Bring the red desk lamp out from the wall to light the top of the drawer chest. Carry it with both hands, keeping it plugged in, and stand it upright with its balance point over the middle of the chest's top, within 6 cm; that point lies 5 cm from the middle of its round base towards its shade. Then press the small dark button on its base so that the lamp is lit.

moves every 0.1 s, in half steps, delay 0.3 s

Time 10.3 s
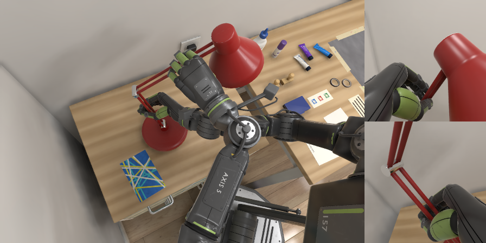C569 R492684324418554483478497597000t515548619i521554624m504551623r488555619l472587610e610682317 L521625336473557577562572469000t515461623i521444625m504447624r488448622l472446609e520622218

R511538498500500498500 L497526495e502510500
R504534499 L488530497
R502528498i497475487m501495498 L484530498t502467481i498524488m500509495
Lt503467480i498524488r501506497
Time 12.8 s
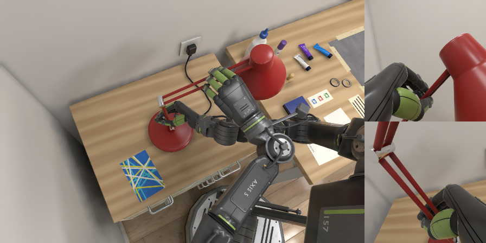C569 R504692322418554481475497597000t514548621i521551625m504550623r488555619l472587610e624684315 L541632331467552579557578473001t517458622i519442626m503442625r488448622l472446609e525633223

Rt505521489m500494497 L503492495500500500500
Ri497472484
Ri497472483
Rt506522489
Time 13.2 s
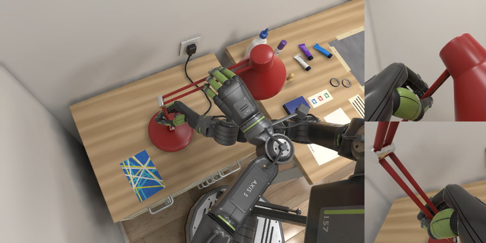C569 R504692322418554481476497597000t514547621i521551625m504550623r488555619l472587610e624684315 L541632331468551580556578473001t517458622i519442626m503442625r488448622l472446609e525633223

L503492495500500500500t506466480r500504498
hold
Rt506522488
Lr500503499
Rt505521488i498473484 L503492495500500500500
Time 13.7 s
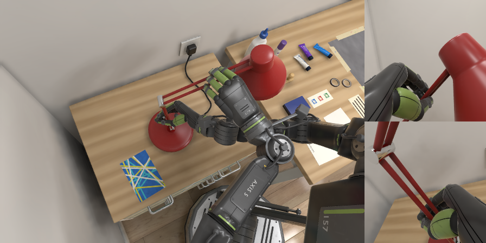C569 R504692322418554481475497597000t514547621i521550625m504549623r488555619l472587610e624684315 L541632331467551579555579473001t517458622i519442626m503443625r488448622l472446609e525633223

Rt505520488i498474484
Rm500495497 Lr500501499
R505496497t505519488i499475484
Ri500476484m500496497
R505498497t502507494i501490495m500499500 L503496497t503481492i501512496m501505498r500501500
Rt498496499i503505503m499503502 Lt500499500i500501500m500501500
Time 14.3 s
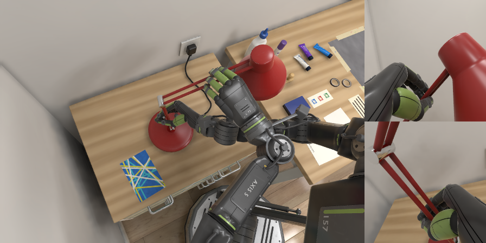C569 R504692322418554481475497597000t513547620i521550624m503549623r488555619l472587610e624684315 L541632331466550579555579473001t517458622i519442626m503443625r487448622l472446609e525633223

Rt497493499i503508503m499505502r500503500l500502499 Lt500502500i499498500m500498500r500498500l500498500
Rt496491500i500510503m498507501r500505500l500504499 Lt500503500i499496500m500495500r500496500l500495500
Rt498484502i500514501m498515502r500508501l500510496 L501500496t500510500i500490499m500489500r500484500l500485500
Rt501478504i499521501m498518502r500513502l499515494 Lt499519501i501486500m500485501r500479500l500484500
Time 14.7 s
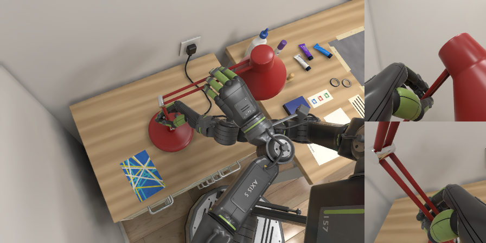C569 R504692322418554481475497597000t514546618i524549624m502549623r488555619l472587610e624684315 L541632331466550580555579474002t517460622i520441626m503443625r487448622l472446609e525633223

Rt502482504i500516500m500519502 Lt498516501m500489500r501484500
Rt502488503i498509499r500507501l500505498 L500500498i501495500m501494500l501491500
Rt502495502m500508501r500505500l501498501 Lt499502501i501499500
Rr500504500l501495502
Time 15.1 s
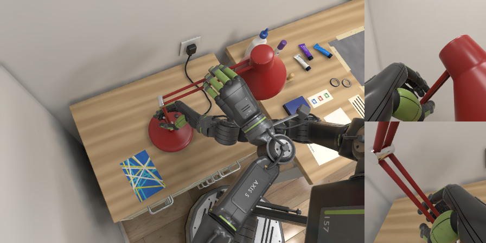C569 R505692322418554481475497597019t511530620i524566627m501562625r487564621l472595607e624683316 L541632331466550580555579473023t517470623i519432625m503433625r487434622l472433609e525633223

Rt502500501m500501500l501493503 Li501500500
Ri499500500l500493503
Rm501499499r500501500l500492503
Ri499499499l500492502
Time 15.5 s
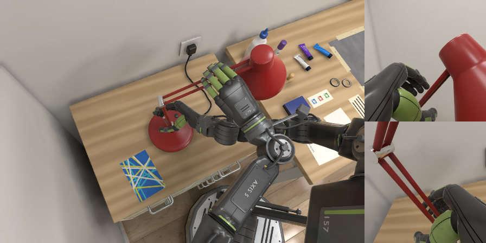C569 R504692322418555481475497597042t513518623i522575626m501575626r487573621l472598606e624683316 L541632331467551579555579473037t515479624i520427626m504427625r488427622l473424609e525633223

Rt500501500l500492501 Lt500501500
Rm502499500l500492500
R502496498t501501500 L495502495498502498500
R508496500500502500500l500496500 L485510493495502495500
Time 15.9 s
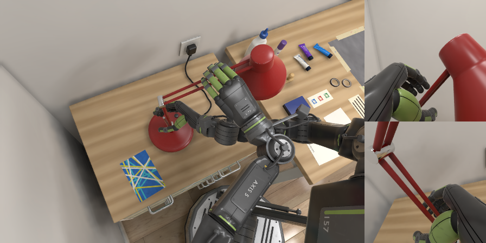C569 R504692322418555481475497597042t514518624i521575626m502575626r487574621l472588610e624684316 L541632331467551579555579473037t515479625i521427626m504427625r488427622l473424609e525633223

R514498501l500496500 L476514490495502495500
R518496502498502500500 L472514488497504497500
R520494504498502500500 L470514487496504499500
R520496504498502500500 L472512488496502499500
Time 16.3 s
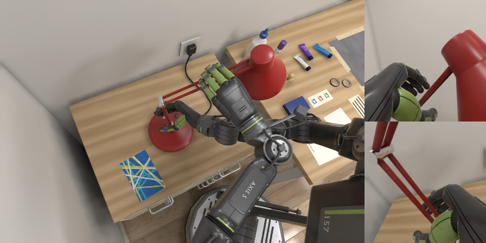C569 R505692322418555481476497597040t515519624i521574625m504574626r487575621l472580610e624684315 L540633331468553579557577471038t515480625i521427626m504427625r488427622l473424609e524633221

R518498502498504500500 L476508488496502499500e487492483
R516498502 L482506490496502499500
R510498500 L490504491
R504496499
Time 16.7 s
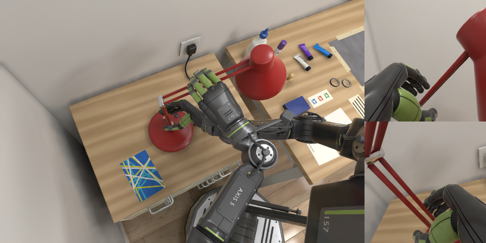C569 R509692323418555482477499597040t515519624i521574625m504574626r487575621l472576610e628683316 L533637329471556578557575467038t515480625i521427626m504427625r488427622l473424609e521634216

L500498498
hold
hold
Rt500504500i500496500m500494499r500495500l500497500 Lt500494500i500506500m500504501r500506500l500504500
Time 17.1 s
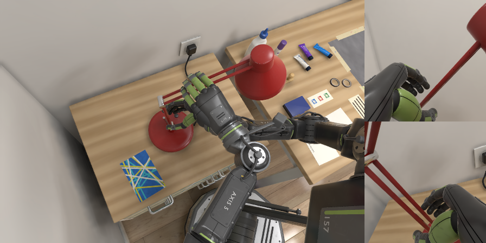C569 R511692324418555482479499598040t515519624i521574625m504574626r487575621l472576610e630683316 L530639327472557577557574465038t515480625i521427626m504427625r488427622l473424609e519633214

hold
Ri500496500m500495500r500495500l500497500 Li500506500m500505500r500506500l500504500
Rt500503500i500496500m500496500r500495500l500496500 Lt500495500i500506500m500506500r500506500l500504500
Rt500503500i500496500m500496500r500495500l500496500 Lt500495500i500506500m500506500r500506500l500505500
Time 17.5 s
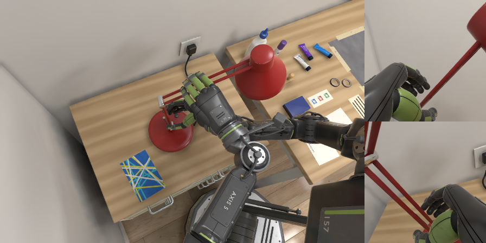C569 R511692324418555483479499598036t515521624i521572625m504571625r487572621l472575610e630683316 L530639328472557577557574465033t515477625i521430626m504429626r488429622l473426609e519633214

Rt500503500i500496500m500495500r500495500l500496500 Lt500495500i500506500m500505500r500506500l500505500
Rt500503500i500496500m501500500r500495500l500494500 Lt500495500i500506500m500506500r500506499l500505500
Rt500503500i500496500m500501500r500495500l500494500 Lt500495500i500506500m500506500r500506499l500505500
Rt500504500i500496500r500495500l501494500 Lt500495500i500502500m500506500r500506500l500505500
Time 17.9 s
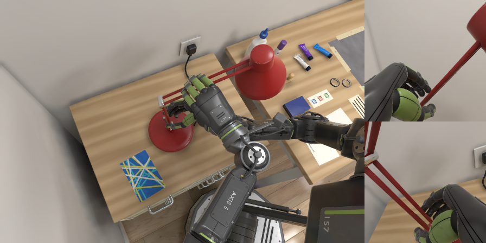C569 R511692324418555483479499598027t515525624i521567625m504566625r487566621l472570610e630683316 L530639328472557577557574465019t515471625i521437626m504436626r488437622l473432609e519633214

Ri500496500r501500500l501493499 Lt500495499i500501499m500506499l500506500
Rt500504500i500496500r500501500l500494500 Lt500499500m500506500r500505500l500506500
Rt500507498i500497499m500497499r500498499l500499500 Lm500506500r500504500l500506500
Rt502522493i499489496m501493498r500496499l500502500 Lt501485495i499510497m500504498l500506500
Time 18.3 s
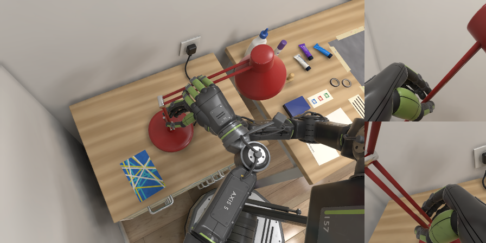C569 R511692324418555483479499598022t516528624i521563625m504567625r487562622l472563610e630683316 L530639328472557577557574466009t515466625i521440626m504442626r488444622l473438609e519633214

Rt503528489i499485494m501491497r501495498 Lt503469486i499518494m500507495
Rt503529488i499484494r501494498 Lt506458476i499523490m501511492
Rt503532485i499483493m500491496 Lt505461478m501512493
Rt503535483i499482492m500490496 Li499524489m501514493r501507497
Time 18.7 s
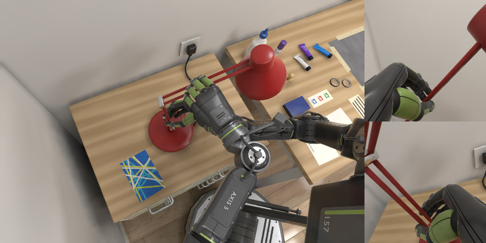C569 R511692324418555483479499598017t516531624i521561625m504566625r487562622l472561609e630683316 L530638328472557577557575466006t515464624i521442625m504444626r488449622l472445610e519633214

R502496498498500502500t504536482i500481492m500489496r501493498 L501496496t504463479
hold
Lr501504498
hold
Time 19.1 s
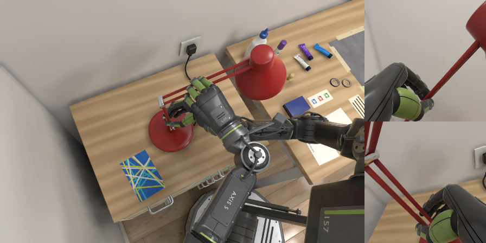C569 R511692324418555483479499598015t516532623i520560624m504565625r487562621l472562609e630683316 L530639328471556577557575466004t516462624i519442625m504444626r488449622l472447610e520633214

hold
hold
Lt502462478i498523489r500505498
hold
hold
Lt501462478m502514492r501503498
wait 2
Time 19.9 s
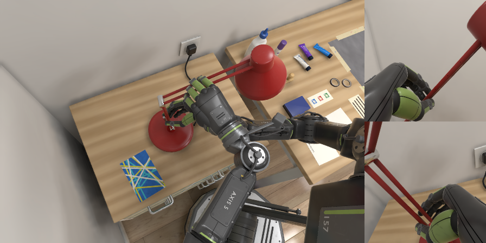C569 R511692324418555483479499598015t517532623i523559624m504565625r488563621l472562609e630683316 L530639328471556577557575467004t517462624i521442625m503444626r487450622l472447610e520634214

Lt501462479r501505498
hold
L503494495
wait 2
R505486497 L503484497
R503476497 L503472495
R498466498 L497462495t500461478i499521490
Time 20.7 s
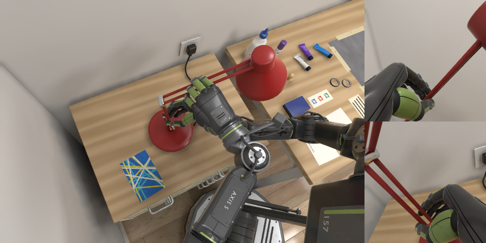C569 R511692324418555483479499598015t517533623i523559624m504565625r488563621l472562609e630683316 L530639328471556577557575467004t517462624i521443625m505444626r488450622l472447610e520634214

R494462499 L491460494
R486462497500498502500e477494519 L479464493500498500500t503462479i499517492m500506497r501506497e490474498
R476470499500496502500t500536481m501493496r500497500e470492522 L471468493500496500500e491476496
R465480500502494502500 L462476495498496500500e493484494
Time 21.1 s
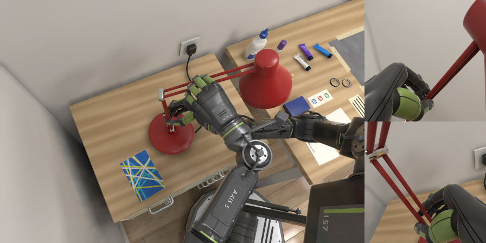C569 R511689324419555482479500598013t519532623i523559624m504563624r488559620l472562609e629683316 L530636328471557577557575466000t515462624i521446624m505449623r488449622l472447610e519632214

R461488499502494502500 L458486497498496500500e494490492
R466498496500494502500 L462496495500496500500e495498493
R476506497t499536482m500492497r501495499 L468504495500496498500e497500495
R486510499499496504500 L480508496e499504496
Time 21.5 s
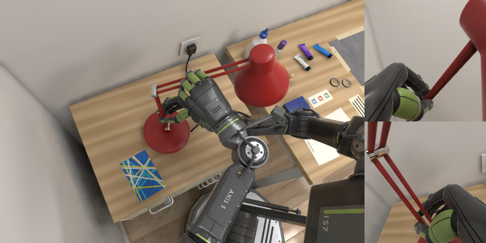C569 R505685324419555481477499597013t519533623i523559624m505563624r487560620l472562609e622682319 L524632328470557576557575467000t514462624i520446624m505449623r488449622l472447610e518629213

R494514499 L491510494e500506498
R500512498 L497510493e502506500
R504512499 L499508494m499505498r500506497e502506500
R504506499 L499504494e502502502
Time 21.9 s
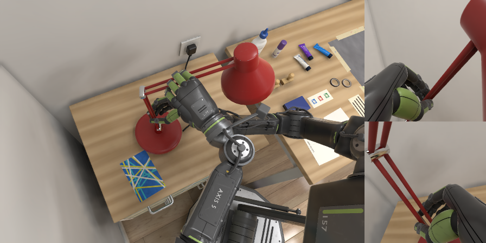C569 R498688324420555479474500597013t518533623i523559624m505563624r487560621l472562609e617682319 L517634329468557576559575469000t514462624i520446624m505449623r488450621l472447610e518630212

R502508498 L499506496498500500500t504462478r501507496e502502502
R502508500 L497506497e502502502
R502508502498500500500 Le500500500
hold
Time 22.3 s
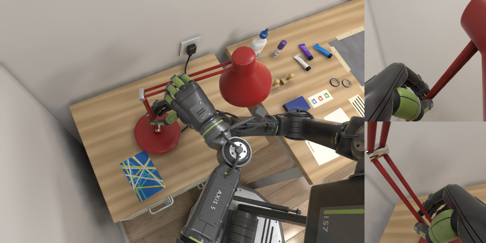C569 R498690323419555479474499596013t518532623i523559624m505562624r487560620l472562609e618682318 L517637328467556576558575469000t514462624i520445624m504449623r487450621l472447610e518632211

Rt498536481
hold
R505506497500500500500 L500506492500500498500
R505506495504500501500 L504506482502500498500
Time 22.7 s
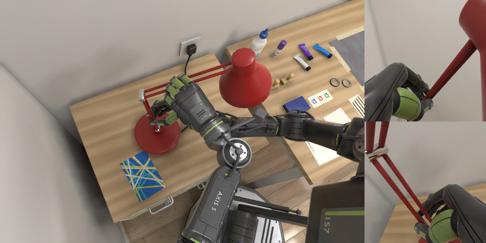C569 R498691323419554479474499597013t519532623i523559624m505562624r487560620l472562609e617682317 L517637328467556576558576469000t515461623i520445625m504449623r488449621l472447610e518632211

R504506493506500501500 L505504477504500499500
R504504491506500501500 L503502476504500499500
R506502491504498501500 L503500478504500499500e494506482
R506502493504498501500 L504500480504500499500e495502487
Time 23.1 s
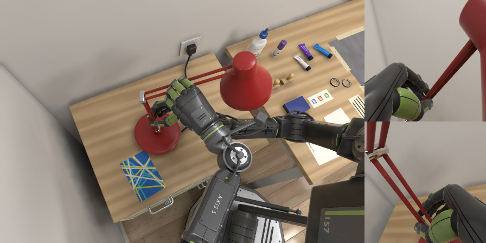C569 R498691323419555480474496597013t518532623i523559624m505562624r487560620l472562609e618683316 L518638326467554577557577471000t515461623i520445625m504449623r488449621l472447610e518634210

R505500495 L505498485502500500500
R505498497502500502500t497536481 L505496489
hold
hold
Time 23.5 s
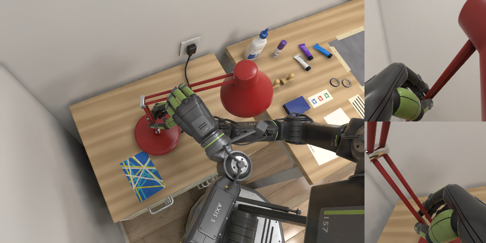C569 R498692321419555482474492596013t518532623i523559624m505562624r487560620l472562609e618684315 L518639322466550579557579475000t515461623i520445625m504449624r488449621l472447610e517636206

R503494497500500500500 L503492495500500500500
hold
hold
hold
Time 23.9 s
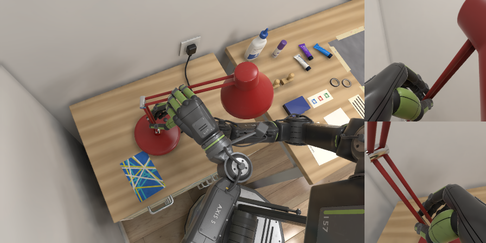C569 R498692321418555483475491596013t518532623i523559624m505562624r487560620l472562609e618684314 L518639322465550580556579475000t515461623i520445625m504449624r488450621l472447610e517636206

R502498498t499531485i497485493m500494497r501496499 L503496497t503468484i500516493m501504498r501505497
Rt498514495i499494498m500497499r501498500 Lt501485494i500507497m500502499r500502499
Rt500499500i501501500m500501500r500501500l500501500 Lt500501500i500499500m500499500r500499500l500499500
Rt500497500i501503500m500503500r500503500l500503500 Lt500503500i499497500m499497500r500497500l500497500
Rt500496500i501505500m500505500r500505500l500505500 Lt500504500i500495500m500495500r500495500l500495500
Rt499486500i500516501m500515500r500513500l501513500 L501500496t500513500i500485500m500486500r500486500l500486500
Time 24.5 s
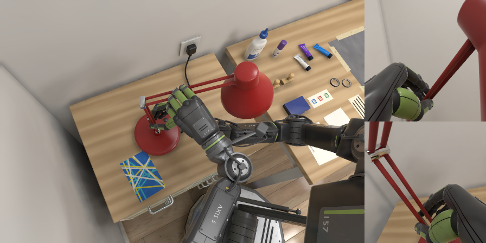C569 R498692321418556484475491596014t518532623i521559624m505563624r487560621l472562609e618684313 L518638322465549580556579476001t515462623i520445625m504448624r488450620l472447610e517637206

Rt498483500i500517501r500513501l500513500 Lt501522500i501479500m500481501r500475501l500479500
Rt498488501i499512501m500508501r500512501l500513500 Lt501517500i501484500m500484501r500479501
Rt498496500l500507500 Lt500509500i501492500m500487501l501488500
Rt499501500i499500500 Li500498501r500496500l500494499
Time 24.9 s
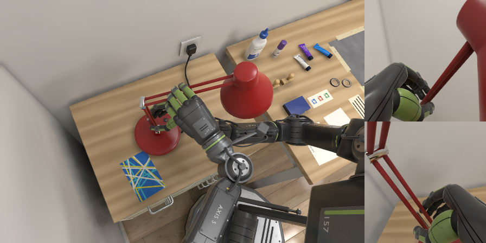C569 R498692321418555483475491596034t517523624i523570625m505573625r487570621l473571609e618684314 L519638321465549580556579475020t514471624i520435625m504439624r488440621l472437610e517636206

Lr500498500
hold
Ll500499500
hold
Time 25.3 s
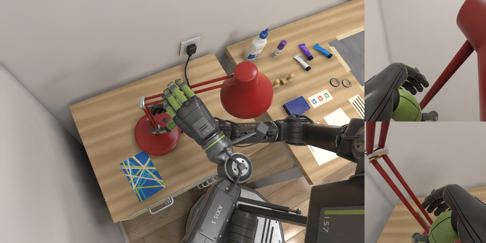C569 R498692321418555483474492596047t515515624i522578625m505577626r487578622l473580609e618684314 L518639321465550580556579475047t515485624i521422625m504423625r488423621l473421609e517636206

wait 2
R502496498 L503496497
R512490501502498500500 L507490485
R528486504504498501500 L513480468500502498500
R544490506508498500500 L514464456
R554500508515498499500 L513448450500500500500e482474471
R553522512519496498500 L507436452e480460473
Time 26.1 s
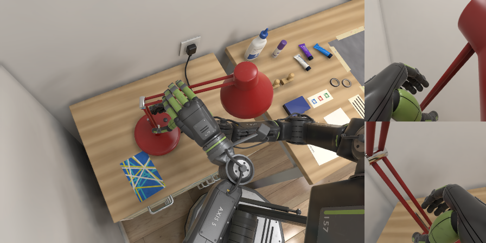C569 R500691322418555483474491596047t515516624i521577625m505577626r487578622l473580609e619684315 L519638320466550580557579475047t515485624i521422626m504422625r488422621l472420609e516636205

R550542515523496499500 L495430458e481456473
R539552519523496497500 L491434465e485460476
R524552522523496497500 L493438470e488464479
R503544523523496499500 L493450476e491470484
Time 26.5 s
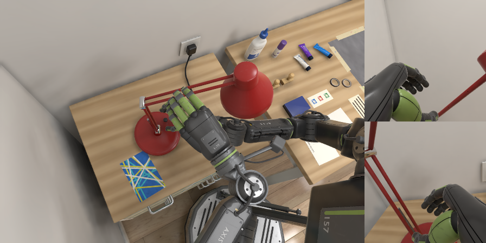C569 R511694324419558488471480594047t515516624i521577625m505577626r487578622l473580609e631682317 L521626309466550580557578475047t515485624i521422626m504422625r488422621l472420609e513631198

R488534524521496499500 L495460478
R483526521517498498500 L497476485
R484520517513498499500e482504500
R491510510
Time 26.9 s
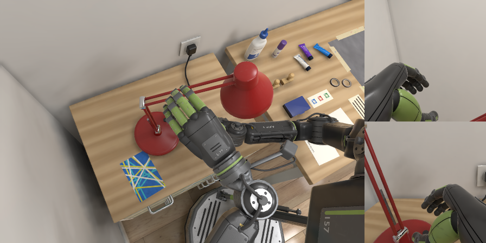C569 R515705330421561495467464588047t515516624i521577625m505577626r487578622l473580609e637682315 L519614304466550580557578475047t515485624i521422626m504422625r488422621l472420609e510623193

R499502504502500500500
hold
hold
hold
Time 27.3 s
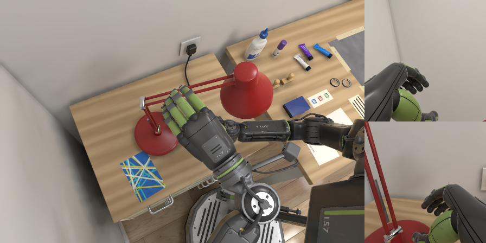C569 R512709334421562499466458584047t515516624i521577625m505577626r487578622l473580609e634683314 L519612303466550580557578475047t515485624i521422626m504422625r488422621l472420609e509622192

hold
L498500498
hold
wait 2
Rt502501501i500502500m499501500
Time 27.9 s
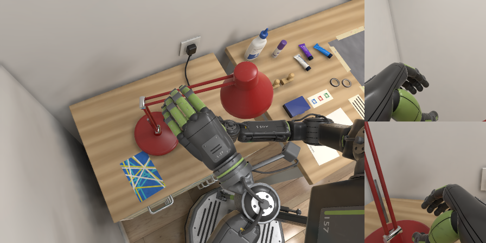C569 R512709334421562499466458584047t515516624i521577625m505577626r487578622l473580609e634683314 L518612303466550580557578475047t515485624i521422626m504422625r488422621l472420609e509622192

Rt524514500i500512500m499509502r500503500
Rt547535489i503542491m499534501r499517501l498506499
Rt551556471i504551482m500554492r498538496l493519494
Rt527566457i505549473m501557481r496554483l491528488
Rt494559458i503526481m501543475r497542481l491531481
Rt488534474i501512489r498523485l494521485
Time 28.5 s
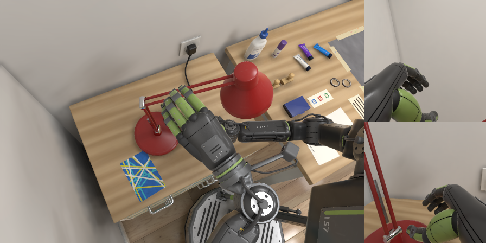C569 R512709334421562499466458584048t539528624i522593625m504589628r487583622l472582609e634683314 L518612303466550580557578475047t515485624i521422626m504422625r488422621l472420609e509622192

Rt492512491i500503498m500509492l497510492
Rt497496505i495485514m500487510r500497502
Rt494481513i490452528m499442523r501465516l501484510
Rt483468513i491423526m500403498r505419504l508447512
